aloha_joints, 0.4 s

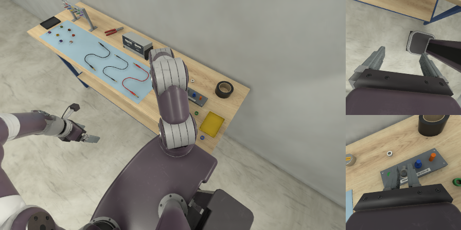R joints 42 48 59 69 -114 51 -4, 251 -574 74, -21 -78 -60, -96 26 -1, 24. L joints -20 26 27 94 26 33 91, 419 -4 232, -5 -24 -97, -100 -4 6, 94. Torso joints 875. Camera -21 -52 879, 26 -35 -90, -81 -59 0
[-0.357, 0.457, 0.469, 1.643, 0.456, 0.582, 1.585, 1.00, 0.731, 0.835, 1.027, 1.201, -1.990, 0.897, -0.072, 0.25, 0.875]

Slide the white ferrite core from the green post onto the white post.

[-0.357, 0.457, 0.469, 1.643, 0.456, 0.582, 1.585, 1.00, 0.762, 0.844, 1.018, 1.188, -2.012, 0.889, -0.085, 0.00, 0.875]
